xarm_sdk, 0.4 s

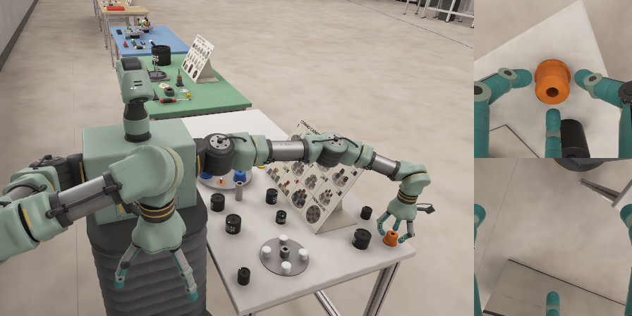R 384 -10 321, 0 0 -100, 0 100 0, 142, tips 0 -82 147, 71 41 147, -71 41 147. L 241 812 45, 0 0 -100, 100 5 0, 52, tips 0 34 147, 29 -17 147, -29 -17 146. Base. Camera 858 -70 866, -79 34 -52, 37 93 5
right.set_servo_cartesian([384.0, -9.5, 320.7, -180.0, -0.2, 179.9])
right.set_gripper_position(850)
right.move_thumb(0.0, -81.8, 146.7)
right.move_index(70.8, 40.8, 146.7)
right.move_middle(-70.7, 40.8, 146.7)
left.set_servo_cartesian([240.8, 811.8, 44.7, 180.0, -0.1, 93.1])
left.set_gripper_position(309)
left.move_thumb(0.0, 34.0, 146.7)
left.move_index(29.2, -16.8, 146.7)
left.move_middle(-29.3, -16.6, 146.3)
base.move(0.0, 0.0, 0.0)

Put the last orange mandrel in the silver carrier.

right.set_servo_cartesian([384.1, -9.4, 320.6, -180.0, -0.1, 179.9])
right.move_index(70.7, 40.7, 146.8)
right.move_middle(-70.7, 40.7, 146.8)
left.set_servo_cartesian([239.9, 812.0, 27.5, 180.0, 0.0, 93.1])
left.set_gripper_position(230)
left.move_thumb(0.0, 26.7, 147.3)
left.move_index(22.8, -13.7, 146.8)
left.move_middle(-23.2, -13.1, 146.9)
